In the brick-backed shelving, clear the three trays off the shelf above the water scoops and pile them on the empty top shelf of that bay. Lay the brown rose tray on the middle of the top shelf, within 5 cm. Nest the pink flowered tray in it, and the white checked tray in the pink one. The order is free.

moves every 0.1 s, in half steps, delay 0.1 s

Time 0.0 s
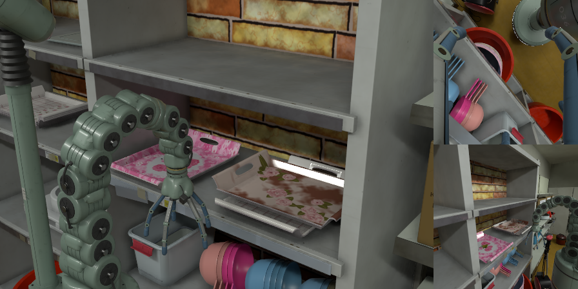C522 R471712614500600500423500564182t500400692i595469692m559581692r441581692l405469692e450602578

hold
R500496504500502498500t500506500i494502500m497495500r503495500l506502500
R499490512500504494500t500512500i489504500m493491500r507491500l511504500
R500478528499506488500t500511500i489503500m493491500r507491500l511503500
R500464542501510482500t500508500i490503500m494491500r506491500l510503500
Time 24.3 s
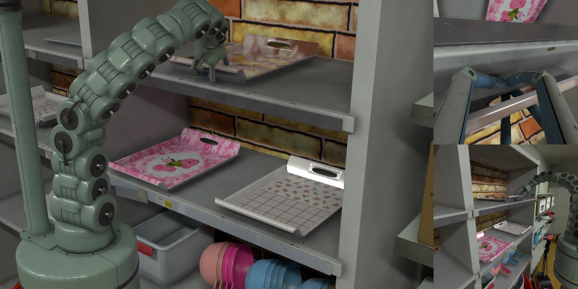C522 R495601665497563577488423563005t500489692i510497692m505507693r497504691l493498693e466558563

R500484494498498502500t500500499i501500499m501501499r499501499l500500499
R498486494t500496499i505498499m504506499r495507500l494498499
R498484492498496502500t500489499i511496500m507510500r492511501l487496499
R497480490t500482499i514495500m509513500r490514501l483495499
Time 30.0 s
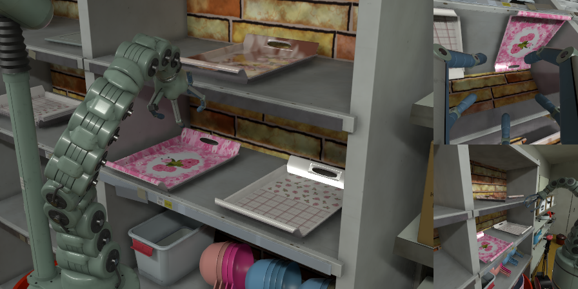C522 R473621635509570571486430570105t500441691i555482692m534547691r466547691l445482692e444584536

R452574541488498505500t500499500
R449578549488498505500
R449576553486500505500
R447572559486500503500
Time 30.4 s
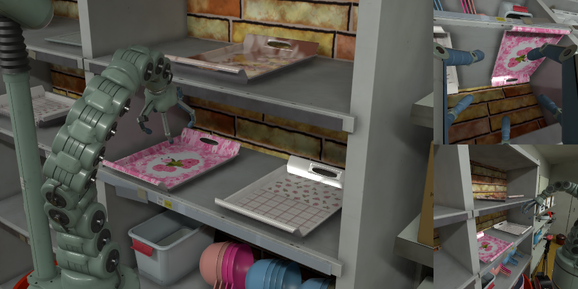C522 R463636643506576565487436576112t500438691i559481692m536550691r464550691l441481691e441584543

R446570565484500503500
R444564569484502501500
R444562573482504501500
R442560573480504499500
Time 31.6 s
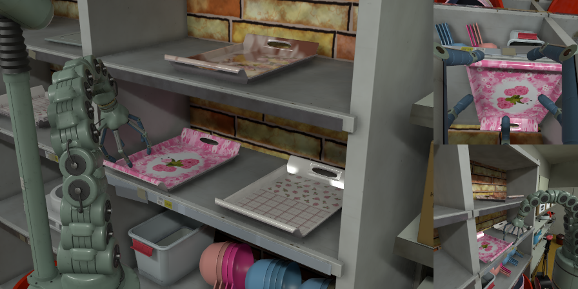C522 R426675683526591533496467594112t500438691i559481692m536550691r464550691l441481691e404594605

R451546521513512483500
R465534512511508487500
R478520505508504494500
R490508503504502498500
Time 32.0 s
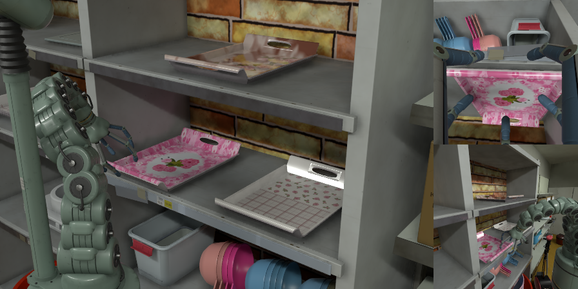C522 R417684688541584536500460592112t500438691i559481692m536550691r464550691l441481691e386604609

hold
hold
hold
R504504504t500503500i498501500m499498500r502498500l502501500
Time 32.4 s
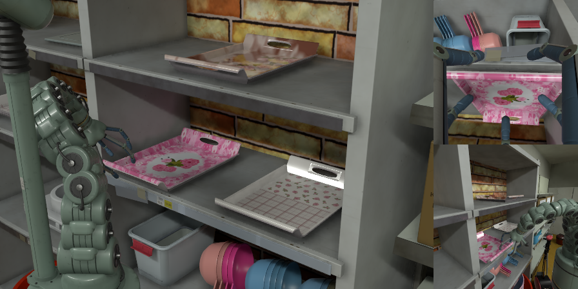C522 R415685688542583537500459591112t500438691i559481692m536550691r464550691l441481691e384606609

R506508508t500505500i496501500m497496500r503496500l505502500
R511514513t500505500i496501500r503496500
R515520519502500500500t500504500i495501500m497496500r503496500l505502500
R522528527t500504500i495501500m497496500r503496500l505502500
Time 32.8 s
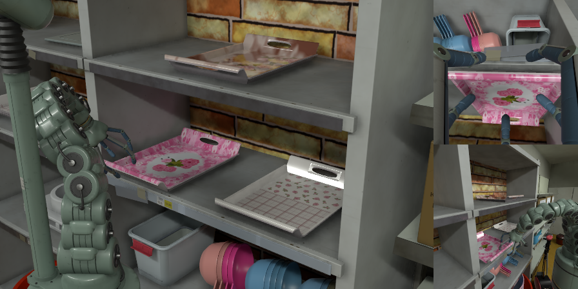C522 R416687690542583537500459591103t500442691i556482692m534547691r466547691l445482691e385607610

R526532529502500498500t500505500i495502500m497496500r503496500l505502500
R524532529502498498500t500505500i495502500m497496500r503496500l505502500
R522532529t500505500i495502500m497496500r503496500l505502500
R519528525t500505500i495502500m497496500r503496500l505502500
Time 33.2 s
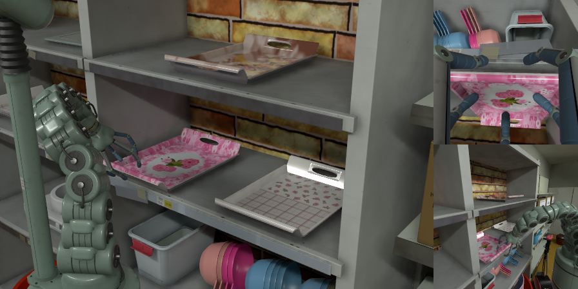C522 R421693696543582538500458591092t500448691i550484692m531542691r469542691l451484691e388611616

R517524519504500498500t500505500i495502500m497496500r503496500l505502500
R513520511t500505500i495502500m497496500r503496500l505502500
R508520508504500498500t500504500i495502500m497496500r503496500l505502500
R506518508t500505500i495502500m497496500r503496500l505502500
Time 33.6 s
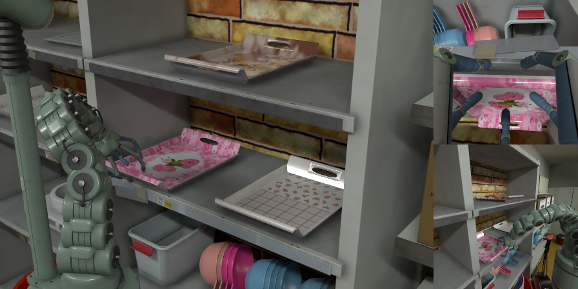C522 R425698700544581539499456590079t500455691i544486692m527537691r473537691l457486691e389615620

R506516506504500498500t500505500i495502500m497496500r503496500l505502500
R506512504t500505500i495502500m497496500r503496500l505502500
R504510504t500505500i495502500m497496500r503496500l505502500
R502508504t500505500i495502500m497496500r503496500l505502500
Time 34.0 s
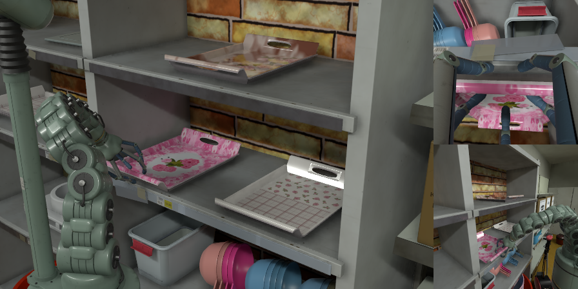C522 R426701701545579541499455589067t500461691i538488692m523532691r477532691l464488692e389617621

R502508502t500505500i495502500m497496500r503496500l505502500
R502508502t500505500i495502500m497496500r503496500l505502500
R502508504t500505500i495502500m497496500r503496500l505502500
R502508504t500505500i495502500m497496500r503496500l505502500
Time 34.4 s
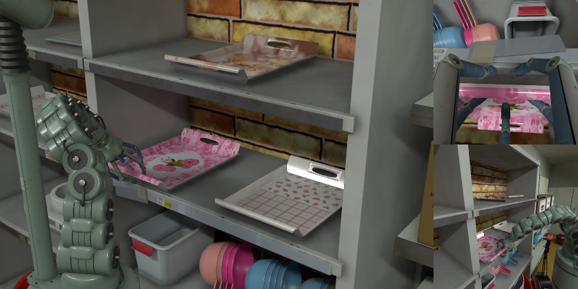C522 R427703702545579541499455589054t500468691i531490692m520527691r480527691l470490692e389618622

R502508502502498498500t500505500i495502500m497496500r503496500l505502500
R502508502t500505500i495502500m497496500r503496500l505502500
R502508502t500505500i495502500m497496500r503496500l505502500
R502508502t500505500i495502500m497496500r503496500l505502500
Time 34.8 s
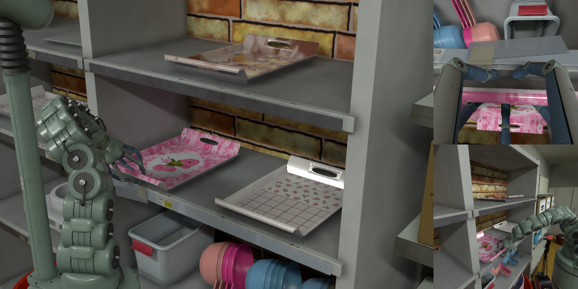C522 R427705702545579542497454589041t500474691i525492692m516522691r484522691l477492691e388620622

R502508502t500505500i495502500m497496500r503496500l505502500
R502506502t500505500i495502500m497496500r503496500l505502500
R502506502t500505500i495502500m497496500r503496500l505502500
Rt500505500i495502500m497496500r503496500l505502500
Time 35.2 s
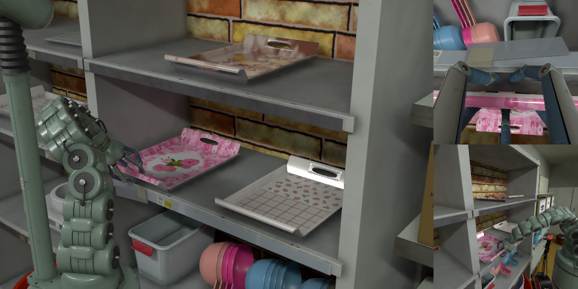C522 R428706703545579542497454589028t500481691i518494692m512517691r488517691l483494692e389621623

R500502500t500505500i495502500m497496500r503496500l505502500
Rt500505500i495502500m497496500r503496500l506502500
Rt500505500i495502499m497496500r503496500l506502499
Rt500505500i495502500m497496500r503496500l507502499
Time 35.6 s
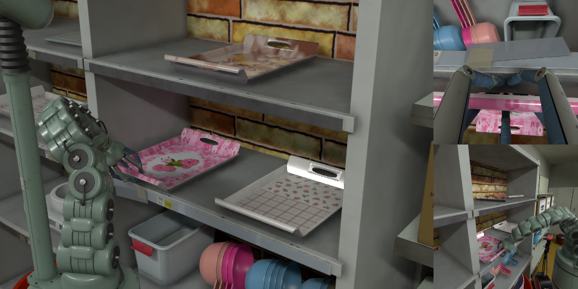C522 R428707703545579542497454589016t500488691i512496692m509512691r491512691l488496692e389621623

Rt500499500i499500500m497496500r503496500l507502499
Rt500499500m496495500r503496500l507502499
Rm496494499r503496500l508503498
Rm496494499r503496500
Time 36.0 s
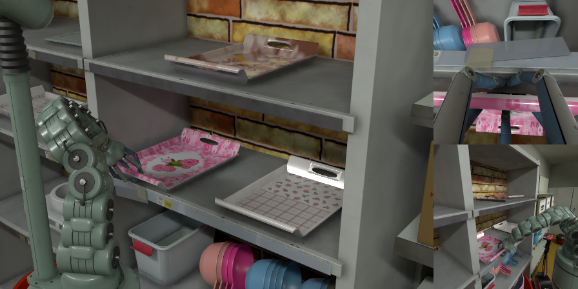C522 R428707703545579542497454589009t500488692i511496692m507509692r495507692l491497693e389621623

Rm495493499r503495500
Rt500512495i484505493m490486492r509487493l518506492
R500502500t500523489i469510484m481474482r518476483l532510482
Rt500530484i460513476m475465473r524467474l543514473
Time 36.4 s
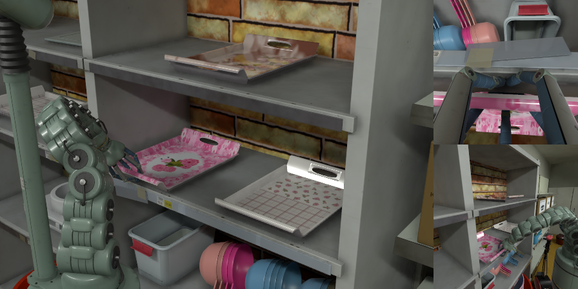C522 R428707703545579542497454589006t500488692i511496692m505507694r496506693l492497693e389621623

Rt500520490i471509484m481474482r516477484l533511481
Rt500518492i473509486m482476484r515479486l530510483
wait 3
R500498500502500500500
R500498500504500498500
R500494498504500496500
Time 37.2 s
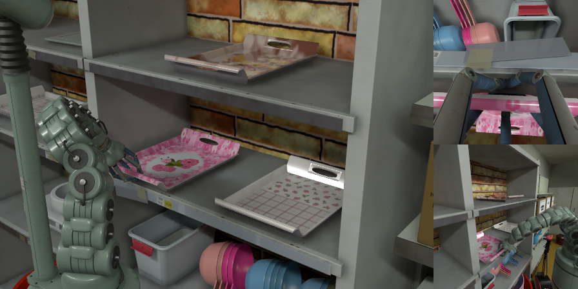C522 R428707703545579542497454589000t500491691i508497691m504506692r498502690l493498692e389621623

R498488498506500496500t500521490i469510483m480472481r517476483l535512480
R498482498508502494500t500524488i465512480m477469478r519473480l538513476
R498480496510502491500t500526486i462513477m475467475r522470477l541514474
R498478496512500491500
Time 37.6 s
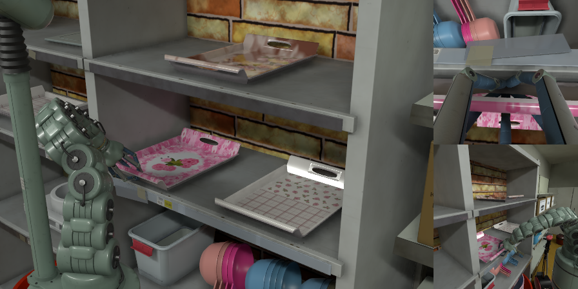C522 R428705703548575545496451587000t500492690i509497691m504506692r498502690l493498692e386622621

R498476496512500491500l541514474
R496474496513500489500i461513477
R496476498515500487500
R496480498515500487500
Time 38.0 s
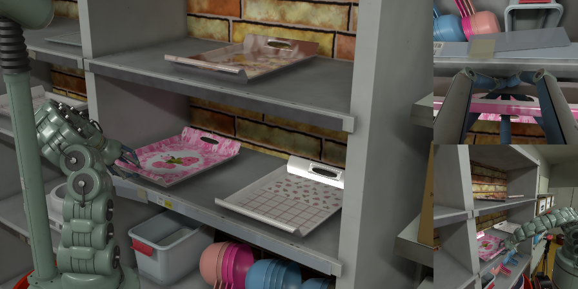C522 R428702703550572548495448585000t500492690i510497691m504506692r499502690l494498692e383622618

R496482496
hold
R496492498511500489500
R498496498513500489500
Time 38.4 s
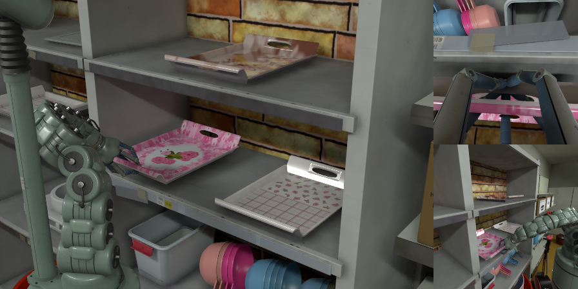C522 R428699702552570550493446584000t500492690i510497691m504506692r499502690l494498692e382622616

R498496498513500489500
R498496498513500489500
R498496498
R498496498511500489500
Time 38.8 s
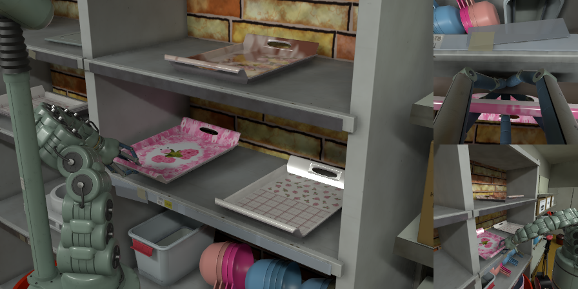C522 R428699703553567552492443582000t500492690i510497691m504506692r499502690l494498692e380623615

hold
hold
Re500492500
Re502488502
